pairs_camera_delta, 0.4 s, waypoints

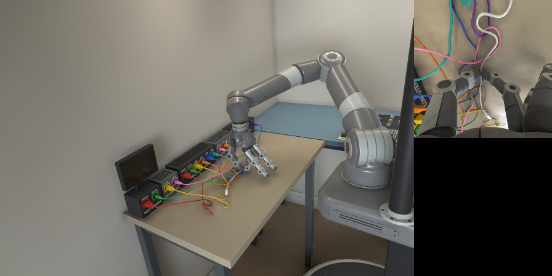R 152 121 1259, 12 91 40, 79 16 -60, 0, tips 0 -18 175, 30 123 158, 0 5 178, -30 121 160. Base. Camera 653, -13 -91 -40

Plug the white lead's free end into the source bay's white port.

position x=+0 y=-8 z=-4 rotation rx=-0.2 ry=+0.2 rz=-0.4 thumb thumb_x=+0 thumb_y=+15 thumb_z=-5 index index_x=+0 index_y=-14 index_z=+11 middle middle_x=+0 middle_y=-21 middle_z=-11 ring ring_x=+0 ring_y=-11 ring_z=+9 | base forward=+0 left=+0 turn_left=+0.0
